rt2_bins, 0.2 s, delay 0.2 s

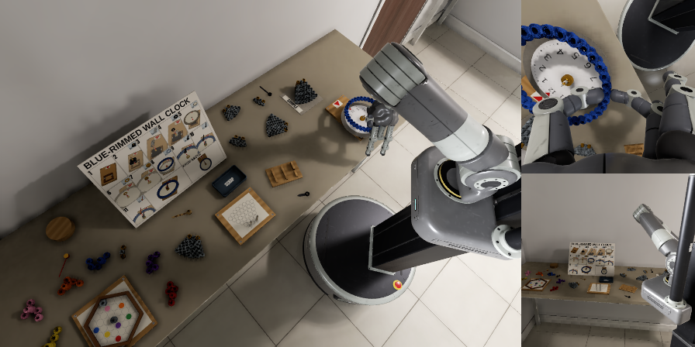R 239 -287 79, 1 -2 -100, -31 95 -2, 9, tips 0 -19 157, 30 99 175, 0 13 159, -30 98 175. Base. Camera 601 480 1049, 3 -43 -90, -97 -21 8

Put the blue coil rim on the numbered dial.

0 128 128 119 128 128 128 255 128 128 128 128 128 128 128 128 128 128 128 128 128 128 128
